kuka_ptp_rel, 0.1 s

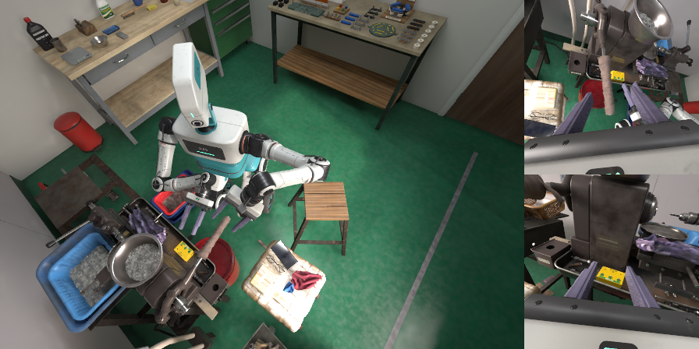R joints 51 4 -82 118 -21 -115 76, 479 13 123, 94 -9 -34, -9 -100 0, 60. L joints 124 71 -86 104 -59 82 39, 450 246 343, 38 -52 -77, -16 -85 50, 80. Torso joints 199. Base. Camera 673 532 1175, -47 -22 -85, -32 95 -7

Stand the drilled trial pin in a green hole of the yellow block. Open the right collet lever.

END
